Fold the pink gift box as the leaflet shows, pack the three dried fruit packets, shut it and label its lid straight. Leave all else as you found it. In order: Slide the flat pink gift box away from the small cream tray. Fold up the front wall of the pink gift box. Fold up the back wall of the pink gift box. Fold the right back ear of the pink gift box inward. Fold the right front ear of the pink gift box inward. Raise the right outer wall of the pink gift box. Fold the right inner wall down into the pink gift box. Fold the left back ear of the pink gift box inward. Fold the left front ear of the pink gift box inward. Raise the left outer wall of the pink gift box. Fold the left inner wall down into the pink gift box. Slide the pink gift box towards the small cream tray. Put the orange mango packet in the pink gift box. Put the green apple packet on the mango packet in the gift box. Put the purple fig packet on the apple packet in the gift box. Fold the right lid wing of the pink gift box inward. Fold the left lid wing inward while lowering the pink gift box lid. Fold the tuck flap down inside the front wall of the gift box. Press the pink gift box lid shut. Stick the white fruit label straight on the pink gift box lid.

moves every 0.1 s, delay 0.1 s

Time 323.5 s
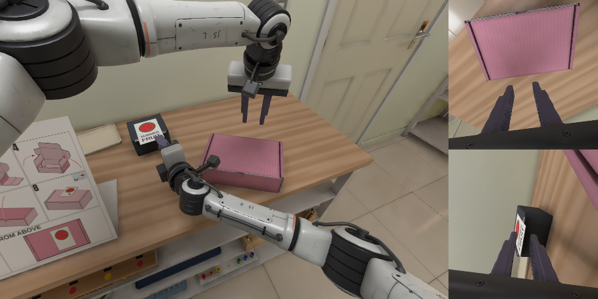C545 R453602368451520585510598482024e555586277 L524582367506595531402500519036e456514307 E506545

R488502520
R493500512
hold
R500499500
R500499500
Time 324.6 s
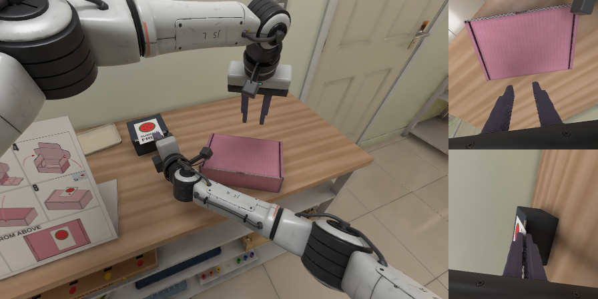C545 R449602375451520585510598483001e546582279 L524582367506595531402500519036e456514307 E506545

hold
hold
R502496497
R504486493
R508474487
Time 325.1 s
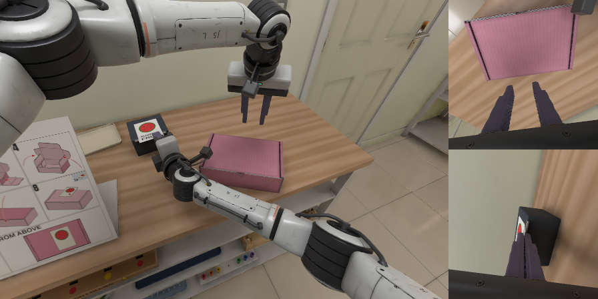C545 R449600374451520585510598482000e548581279 L524582367506595531402500519036e456514307 E506545

R513470486500502500500e520494508
R526480486501506500500
R540492485502510500500
R549498485503513501500
R552500486504514501500
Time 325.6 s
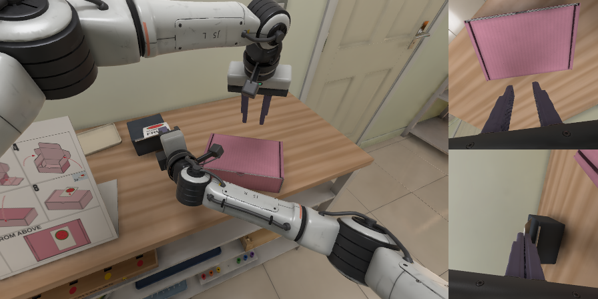C545 R463590366460519590508598483000e561585278 L524582367506595531402500519036e456514307 E506545

R552501486504514501500
R552502486503514501500e524514483
R553502485503514501500
R553502485504514500500
R552502485504514500500
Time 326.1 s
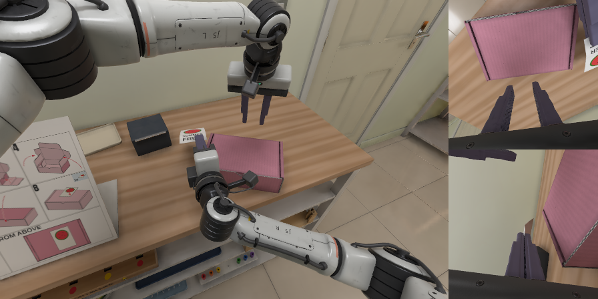C545 R491591357483513598503599487000e574593268 L524582367506595531402500519036e456514307 E506545

R552501485504514501500
R553501484504514501500e520507482
R552502484504514501500e519505483
R546502486503513501500e516504484
R537501489502511500500
